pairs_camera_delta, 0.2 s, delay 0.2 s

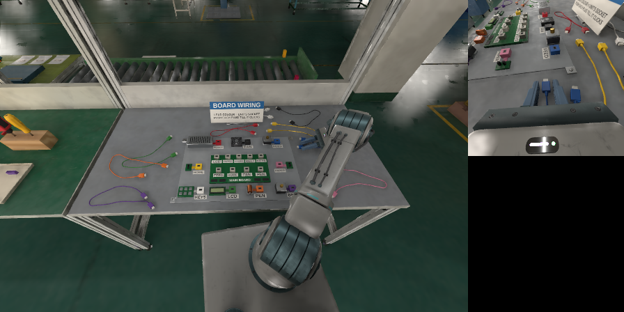R 354 -54 912, -85 30 43, 3 -79 61, 27. Base. Camera 709, 0 -61 -79

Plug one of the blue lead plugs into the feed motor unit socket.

position x=+0 y=+1 z=+2 rotation rx=+0.0 ry=+0.3 rz=+0.4 grip=-27 | base forward=+0 left=+0 turn_left=+0.0
